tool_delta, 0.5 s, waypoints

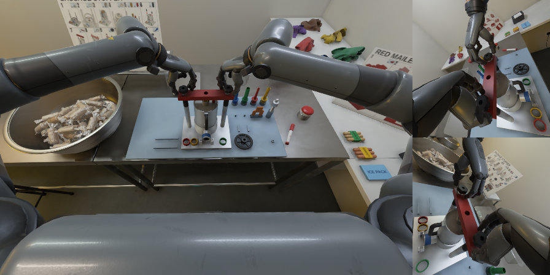R 86 381 451, 1 100 -2, -68 2 73, 41, tips 17 18 123, 26 76 125, 6 76 125, -13 41 62. L -86 379 449, 0 100 -1, -85 -1 -53, 43, tips 17 -16 123, 26 -76 125, 6 -76 125, -13 -40 63. Base. Head 0 58. Camera 649, 0 85 52, 100 0 0

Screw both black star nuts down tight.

R501500497499499384491t500504500i500495500m500495500r500500504 L501498499501501386489t499494500i499506500m500505500r500500504 B500500501
